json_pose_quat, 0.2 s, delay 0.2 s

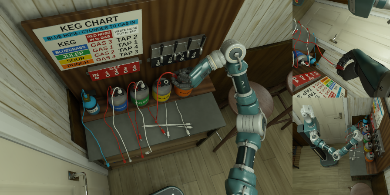R 571 -189 1373, 64 61 -46, -75 63 -21, 10, tips 14 34 124, 23 58 125, 6 60 124, -10 43 56, -22 42 51. Base. Camera 237 80 2057, 39 -16 -91, -39 -92 0
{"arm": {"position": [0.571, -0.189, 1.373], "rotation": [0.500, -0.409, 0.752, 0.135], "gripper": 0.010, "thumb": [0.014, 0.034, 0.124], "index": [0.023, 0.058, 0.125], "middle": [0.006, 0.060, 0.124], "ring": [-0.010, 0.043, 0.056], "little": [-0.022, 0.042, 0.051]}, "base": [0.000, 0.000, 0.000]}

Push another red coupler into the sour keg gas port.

{"arm": {"position": [0.573, -0.190, 1.381], "rotation": [0.499, -0.409, 0.753, 0.132], "gripper": 0.000, "thumb": [0.018, 0.060, 0.112], "index": [0.021, 0.044, 0.119], "middle": [0.006, 0.048, 0.119]}}
